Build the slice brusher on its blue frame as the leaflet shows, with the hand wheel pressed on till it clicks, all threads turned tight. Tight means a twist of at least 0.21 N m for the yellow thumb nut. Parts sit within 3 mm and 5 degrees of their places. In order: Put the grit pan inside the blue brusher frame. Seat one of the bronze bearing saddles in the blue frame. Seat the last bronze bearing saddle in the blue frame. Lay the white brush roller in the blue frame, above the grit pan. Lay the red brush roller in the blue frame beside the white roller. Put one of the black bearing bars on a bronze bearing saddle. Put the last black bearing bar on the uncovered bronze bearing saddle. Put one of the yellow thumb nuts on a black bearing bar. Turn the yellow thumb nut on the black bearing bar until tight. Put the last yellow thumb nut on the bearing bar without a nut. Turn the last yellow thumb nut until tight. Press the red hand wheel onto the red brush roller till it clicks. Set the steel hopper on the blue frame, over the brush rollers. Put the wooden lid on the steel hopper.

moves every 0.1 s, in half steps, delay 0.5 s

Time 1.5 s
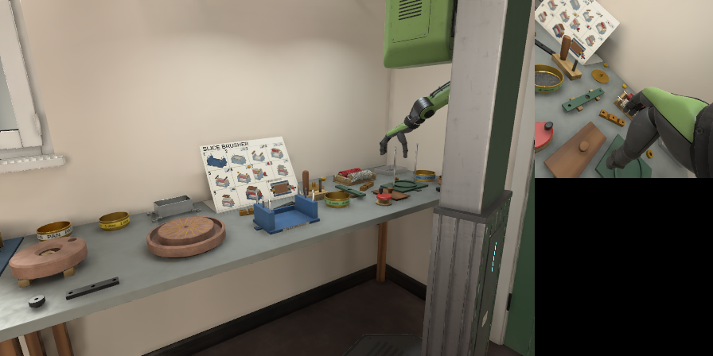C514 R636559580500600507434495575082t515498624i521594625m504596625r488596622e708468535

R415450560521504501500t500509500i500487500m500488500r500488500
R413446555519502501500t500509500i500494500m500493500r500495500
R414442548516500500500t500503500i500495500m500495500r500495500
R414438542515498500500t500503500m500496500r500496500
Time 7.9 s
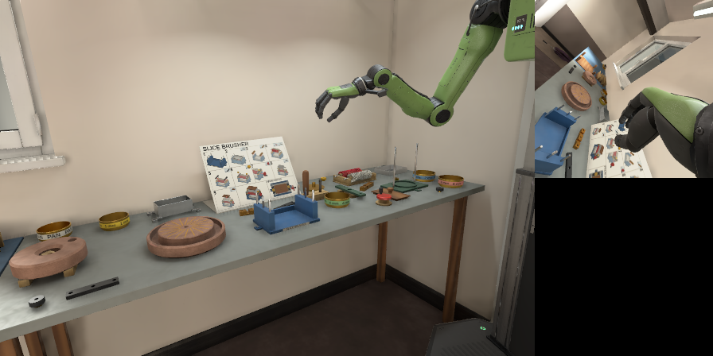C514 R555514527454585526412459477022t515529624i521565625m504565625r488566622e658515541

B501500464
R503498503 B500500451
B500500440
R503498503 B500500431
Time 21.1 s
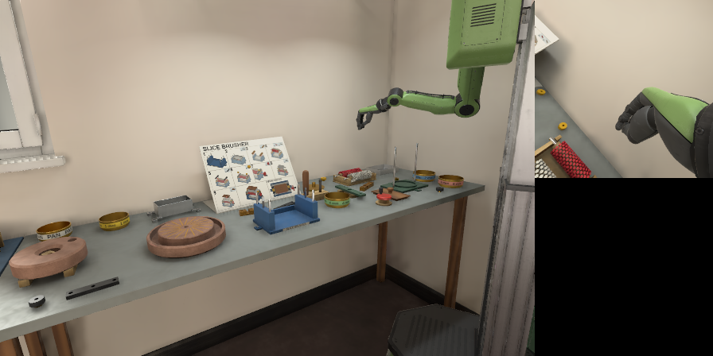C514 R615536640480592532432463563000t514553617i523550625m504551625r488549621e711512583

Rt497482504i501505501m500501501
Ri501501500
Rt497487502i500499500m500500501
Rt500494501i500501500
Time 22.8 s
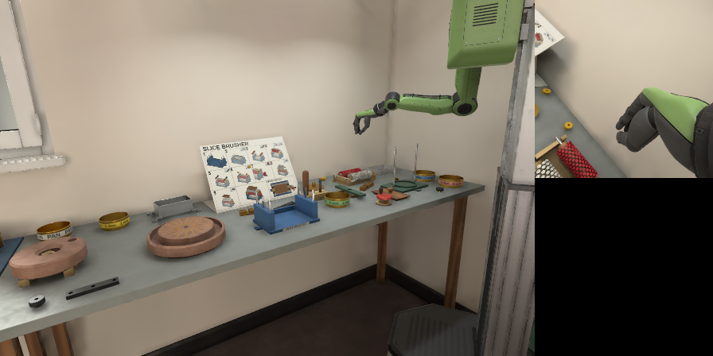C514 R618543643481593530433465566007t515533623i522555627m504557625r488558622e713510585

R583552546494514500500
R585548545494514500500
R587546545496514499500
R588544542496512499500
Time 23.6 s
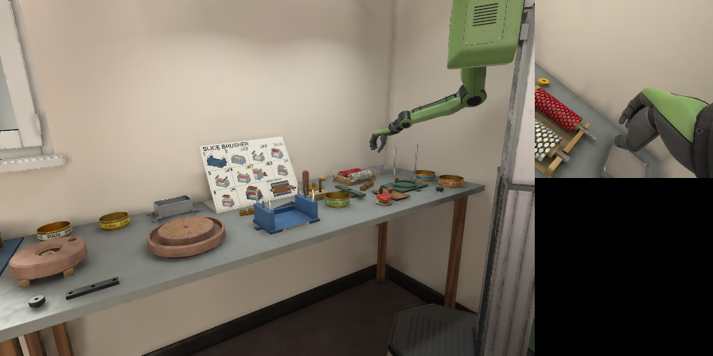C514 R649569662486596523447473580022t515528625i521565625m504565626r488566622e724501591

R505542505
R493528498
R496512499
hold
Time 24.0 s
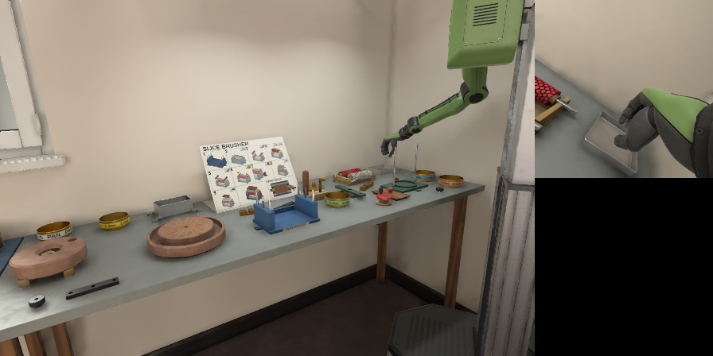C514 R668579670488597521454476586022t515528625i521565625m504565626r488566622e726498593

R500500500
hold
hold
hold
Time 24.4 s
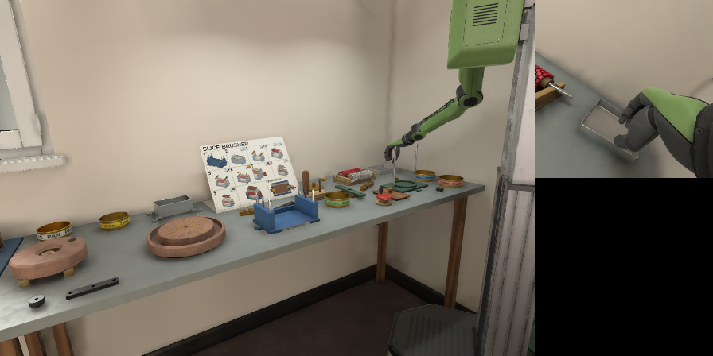C514 R671587671488597521456476587022t515528625i521565625m504565626r488566622e721502592

R500500500
hold
R501500502
hold
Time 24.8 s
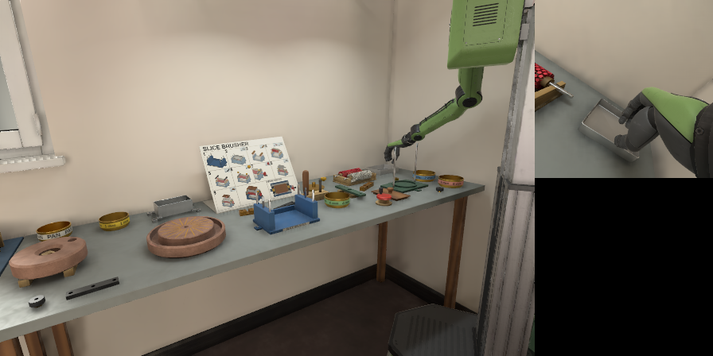C514 R671587671488597521456476587022t515528625i521565625m504565626r488566622e720503592

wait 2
R502520499
R502540499
R500548500500502500500
R499544502
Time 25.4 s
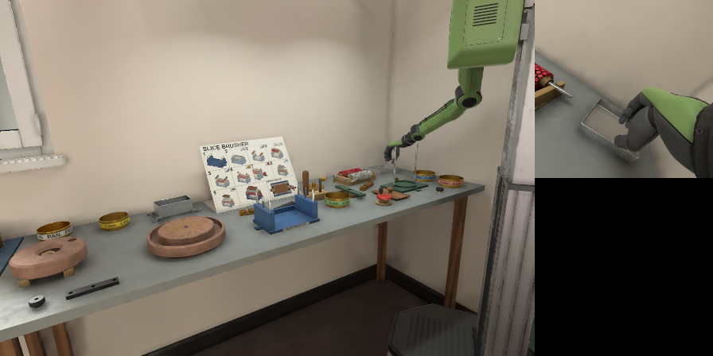C514 R671587672488597521456476587022t515528625i521565625m504565626r488566622e720503592

R500536500501500498500
R499526498
R499514498
hold
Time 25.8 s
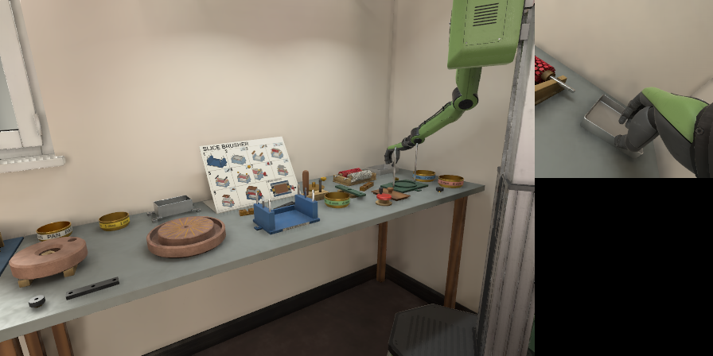C514 R672594672488597521457476587022t515528625i521565625m504565626r488566622e713506591

hold
hold
Rt500506500i500495500m500494500r500495500
hold
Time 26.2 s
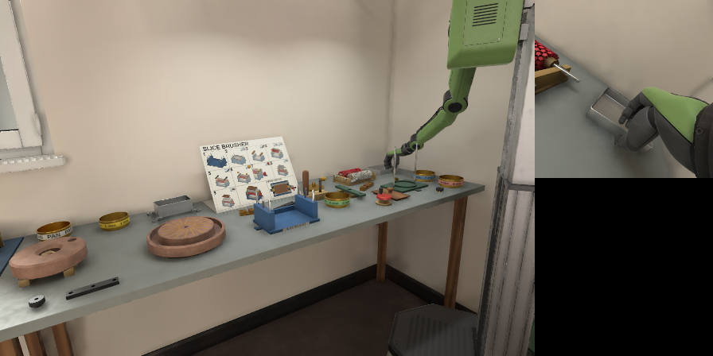C514 R672600671489597522456476587022t515528625i521565625m504565626r488566622e706508592

Rt500506500i500495500m500494500r500495500
Rt500505500i500495500m500494500r500495500
Rt500505500i500495500m500494500r500495500
Rt500505500i500495500m500494500r500495500
Rt500505500i500494500m500500499r500495500
Rt500502500i500494500r500495500
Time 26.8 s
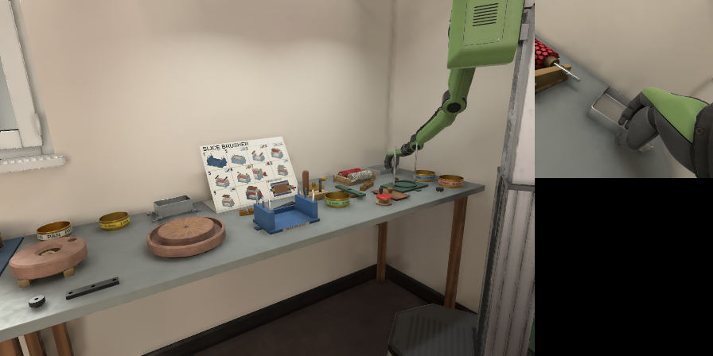C514 R672600671490597522456476587014t515532625i521562625m504561626r488562622e706508592

Rt502517493i499491496m501494497r500494499
Rt504532483i499483490m501488495r501494497
Rt507543472i498477485m501485493r501492496
Rt506540475i499475486r501494497
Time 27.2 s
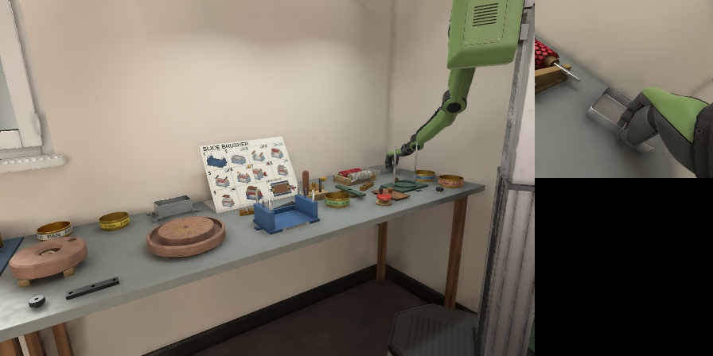C514 R672600672490597522456476587002t515538625i521555626m503554626r488555622e706508592

Ri500473485r501497499
Ri498472485
hold
hold
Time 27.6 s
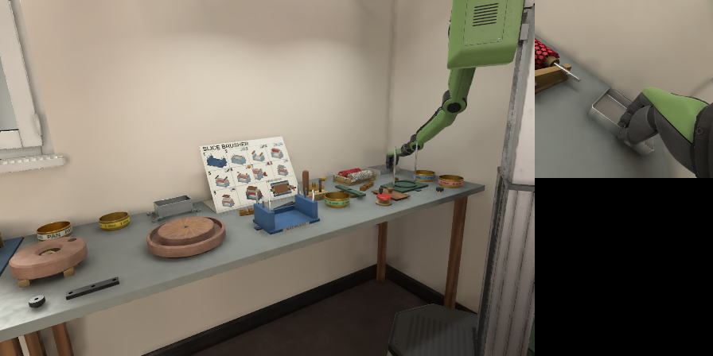C514 R672600671490597522456476587000t515542624i519555625m504552625r488551621e706508592

R500492500t503537476
R500484500
R501478502
R502474499
R502470499500500500500t502536477i498471484m503487492
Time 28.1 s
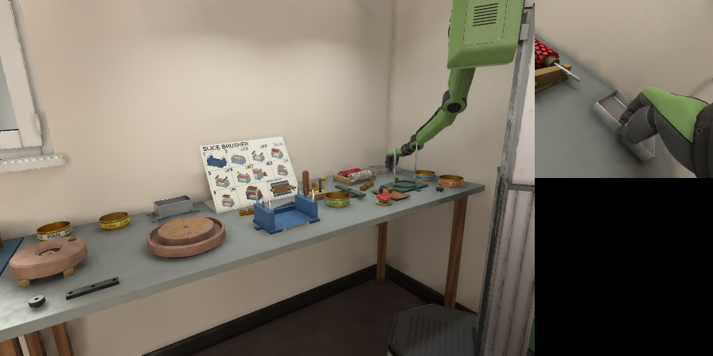C514 R672600671490597522456476587000t517543623i521556625m502552624r488550621e706508592

R500470500
R498474501
R498480499
R500484500
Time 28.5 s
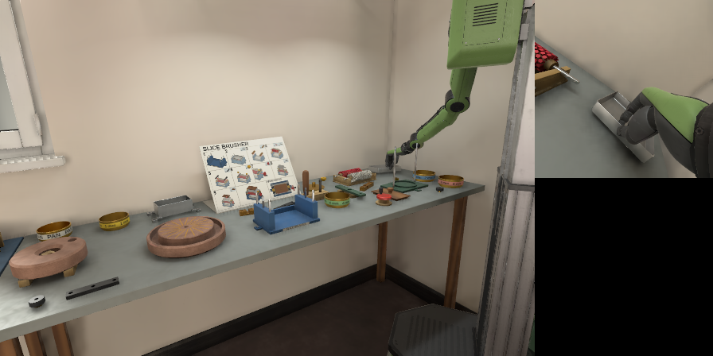C514 R672597672490597522456476587000t517544623i521556626m502552625r488550621e709507591

hold
R500496500t501536478m502486492
hold
hold
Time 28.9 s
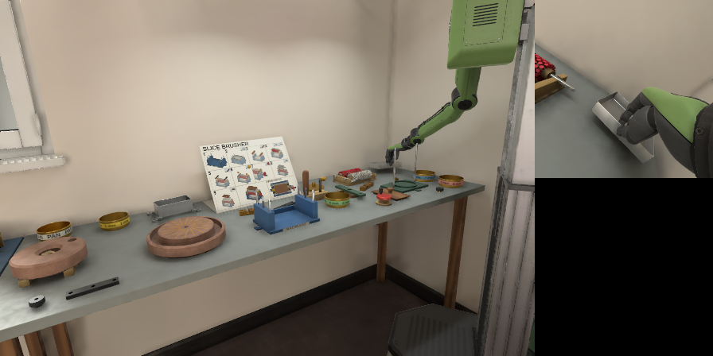C514 R672592671490597521456477587000t517544623i521556626m503552625r488550621e716505591

hold
R500480500
R500462500501500502500
R501452502
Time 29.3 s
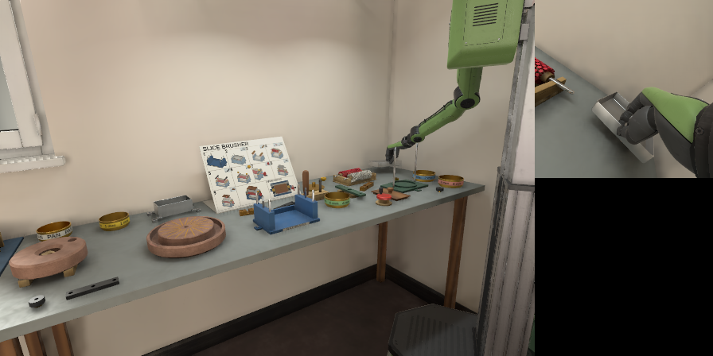C514 R672590671490597521456477587000t517544623i521556626m504552625r488550621e718504591

R495454497501498502500t500535479r500498499
R464448483502494501500
R435444466502490499500
R418442456502488501500
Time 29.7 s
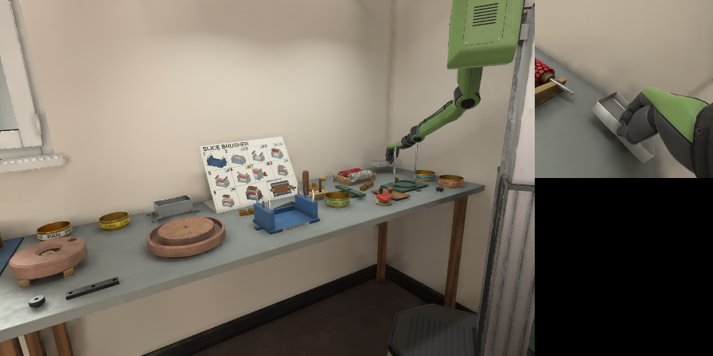C514 R672589671490597521456477587000t517543623i521556626m505552625r488550621e719503591

R418444450504488501500
R419444447504488501500
R425442444504488501500t499535478
R428440443505488503500
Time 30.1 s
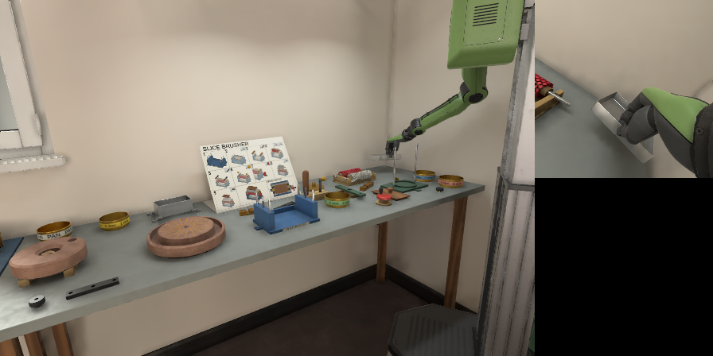C514 R669579670488597521455476586000t517543623i521556626m505552625r488550621e727498593

R432438442505486503500
R438434438505486503500
R443430437507488502500
R450428437507488502500t498535479m500485491
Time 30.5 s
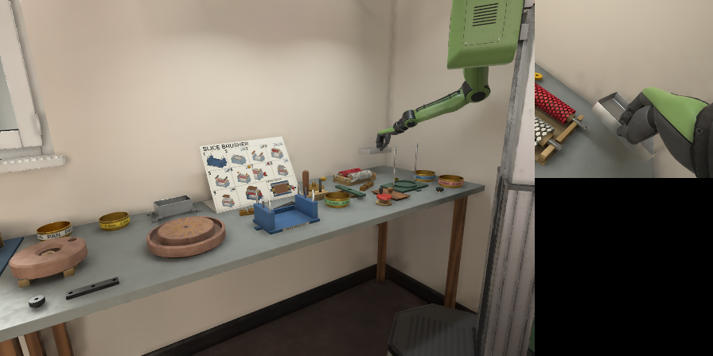C514 R650566659486597522447474581000t517543623i521556626m505552625r488550621e728497592

R456430437507488502500
R468438444505490503500
R478452456504492501500
R489472476
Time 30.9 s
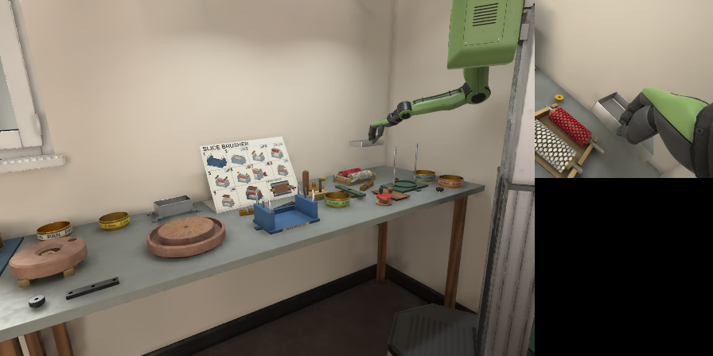C514 R636552647483596524440471574000t517543623i521556626m505552625r488550621e727499591

R495490491
hold
hold
hold
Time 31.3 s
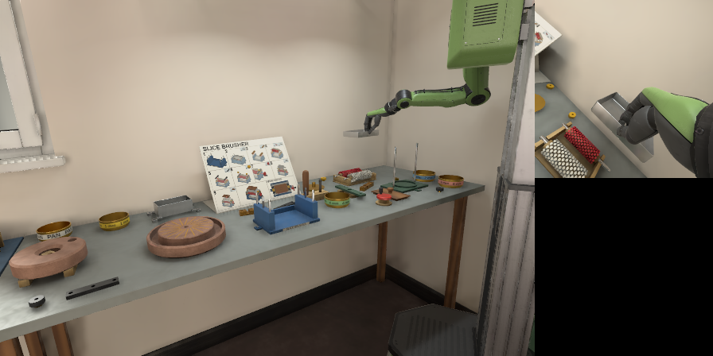C514 R628539636480595526435468568000t516543623i521556626m504552625r488550621e726501589

hold
Rt497534479i498470483m501484490 B498500504
B493500516
B486500533
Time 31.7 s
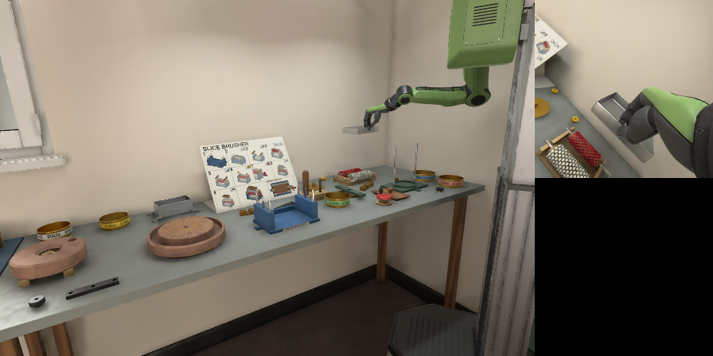C514 R627536633480594526434467567000t516543623i521556626m504552625r488550621e726501589

R499498498 B478499548
R499496496 B472499560
R499496496501500502500 B469498567
B469498570
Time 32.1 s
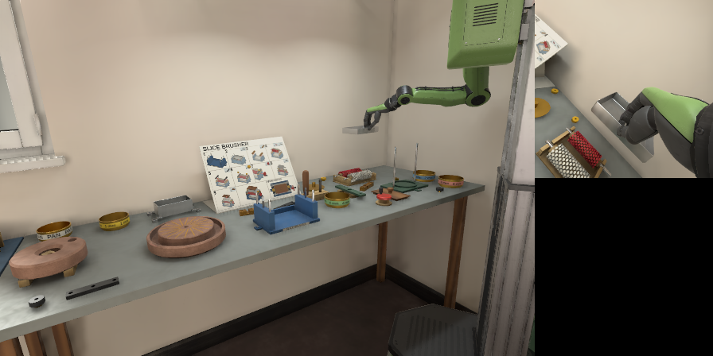C514 R627537633480594526434467567000t516543623i521556626m504552625r488550621e726501589

B470498568
B473499559
B478499548
R501498502 B485499534
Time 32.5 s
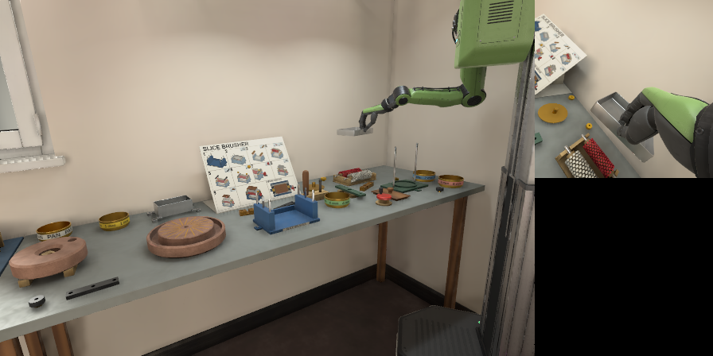C514 R617537622477594523426467558000t516543623i521555626m505552625r488550621e722501590

R501498502 B493500518
B499500508
Rt496534480 B501500512
R499500502 B500500525
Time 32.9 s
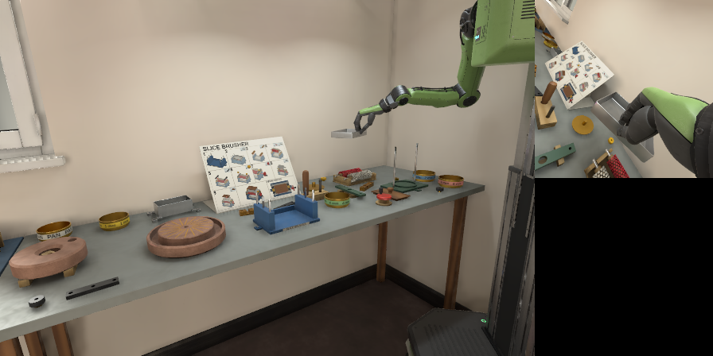C514 R606537600472594518415467541000t516543623i521555625m505552625r488550621e714502591

R499498498 B500500537
B500500547
R497498497 B500500555
B500500563
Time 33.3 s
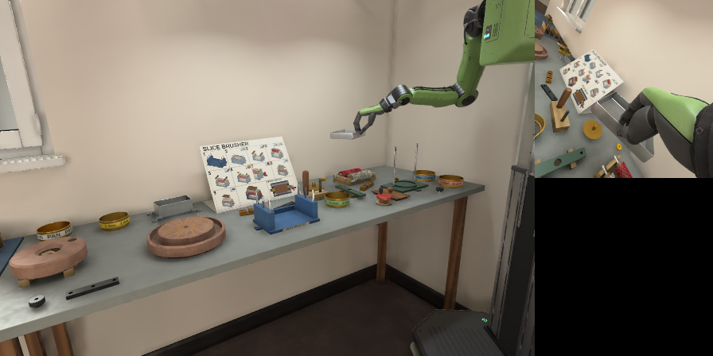C514 R605536595471594516413467537000t516543623i521555625m505552625r488550621e713501591

B500500570
R499498498 B500500576
B500500580
Rm500483489r500499500 B500500582
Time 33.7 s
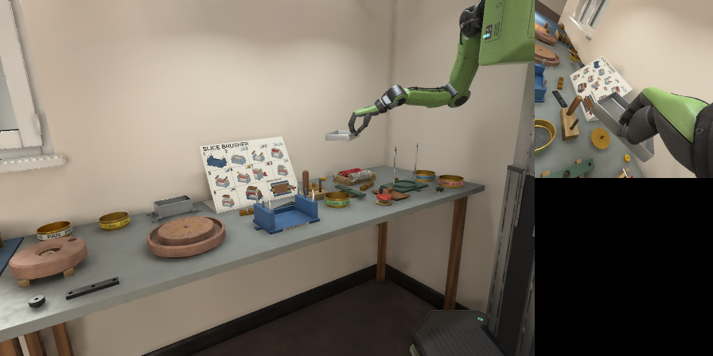C514 R596536586470594513410467529000t516543623i521555625m505552625r488550621e704501592

R499498498 B500500584
B500500584
Rr500497499 B500500582
B500500577
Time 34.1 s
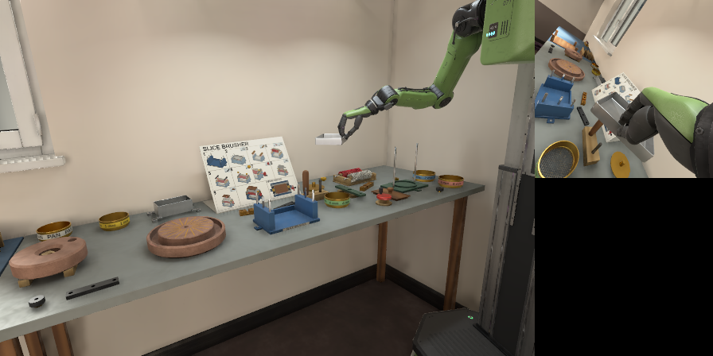C514 R579537563468594507406467511000t516543623i521555625m505552625r488550621e685501590

R500498500 B500500572
B500500566
B500500558
B500500549
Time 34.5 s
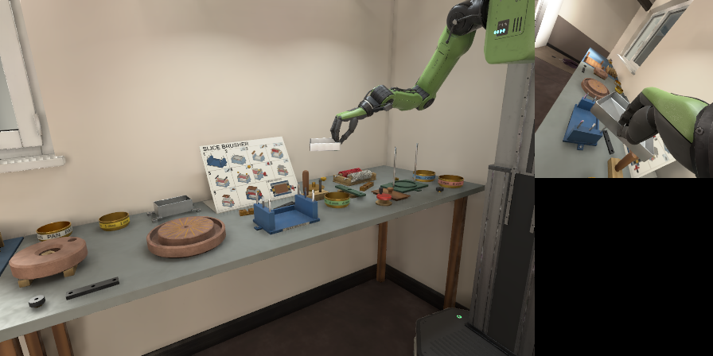C514 R566537531467594499406467488000t516543623i521555625m505552625r488550621e662502582

R501498502 B501500539
B501500529
R499498502 B500500518
hold
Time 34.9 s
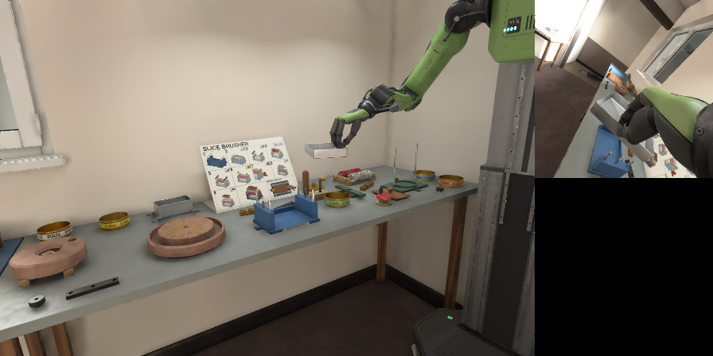C514 R562537501468594492411467469000t516543623i521555625m505552625r487550621e645502572

R501498504 B503500501
B510500499
B517500499
B524500499
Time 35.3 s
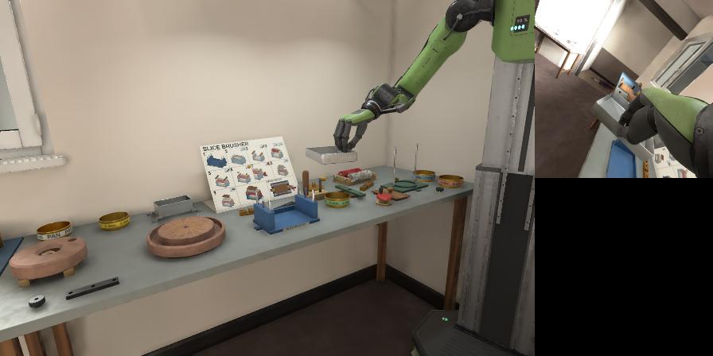C514 R562537484469594489415467458000t516542623i521555625m505552625r487550621e635501564

B530500500
R497500497 B537500500
B542500500
Rt497535480m501482488r501497499 B548500500
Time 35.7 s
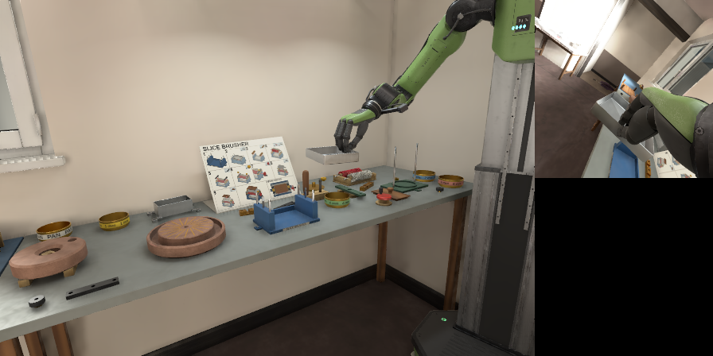C514 R561536482469594488416467457000t516542623i521555625m505552625r487550621e632501562

B553500500
B558500500
B562500500
B565500499
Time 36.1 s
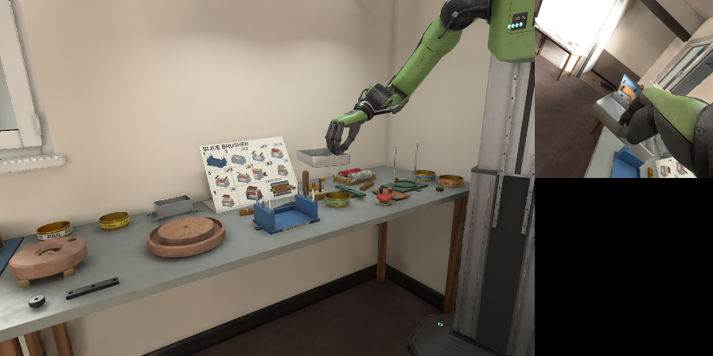C514 R550536473469594488416467458000t516542623i521555625m505552625r487550621e621501552

B569500499
B572500499
B574500499
B576500499
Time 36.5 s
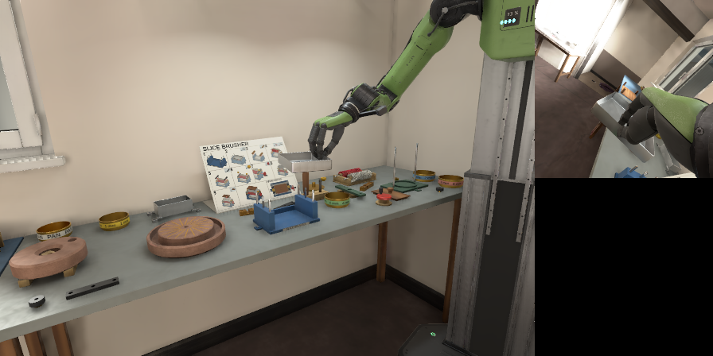C514 R536536460469594488416467458000t516542623i521555625m503551625r488549621e609501541

B577500499
B578500499
B577500499
B576500499
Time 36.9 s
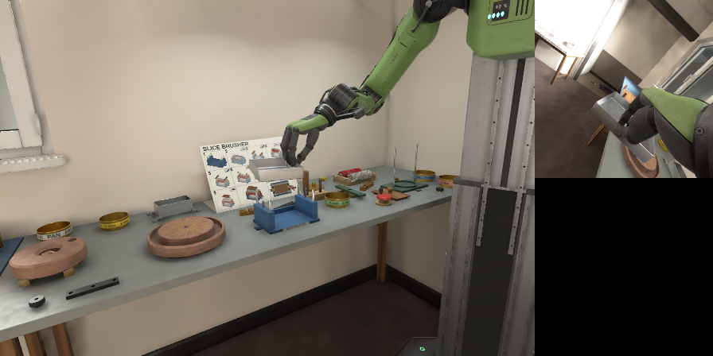C514 R515536442469594488416467458000t516542623i521555625m503551625r488549621e588501522

B574500499
B572500499
B570500499
B567500499
